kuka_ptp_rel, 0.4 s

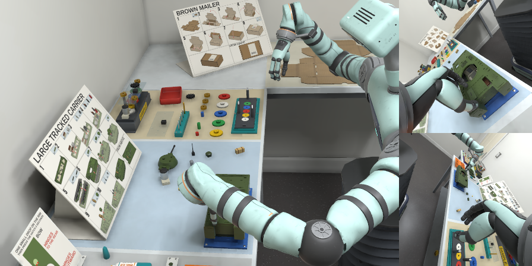R joints 27 70 33 119 154 -130 31, 392 -349 202, 0 0 -100, 53 85 0, 26, tips 12 20 104, 18 59 105, 4 59 106. L joints 71 67 -43 87 142 -94 -29, 552 228 88, -1 -1 -100, 1 100 -1, 23, tips 13 -15 105, 13 -65 106, 5 -37 56. Torso joints 148. Base. Camera 384 1183 919, 17 -84 -52, -99 -14 -9

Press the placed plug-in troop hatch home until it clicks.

R: GRIP(26.3)
L: PTP_REL {A1 1.34, A2 0.56, A3 0.05, A4 0.05, A5 1.32, A6 -1.19, A7 1.25}
L: GRIP(22.4)
L: SET_index({index_x 0.0, index_y 1.7, index_z -0.1})
L: SET_middle({middle_x 0.0, middle_y 0.0, middle_z 4.3})
